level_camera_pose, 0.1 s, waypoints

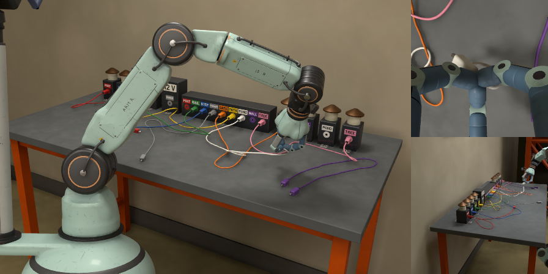R 234 511 1197, -12 88 45, 21 47 -86, 1, tips 0 -10 131, 7 1 134, -8 2 133. Base. Camera 582, 1 37 93, 100 -2 0
R559628549488588545521547414001t500500500i500500500m500500500 B500500500

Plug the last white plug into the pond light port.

R559627550488588546521547414010t500512490i477490477m522489479
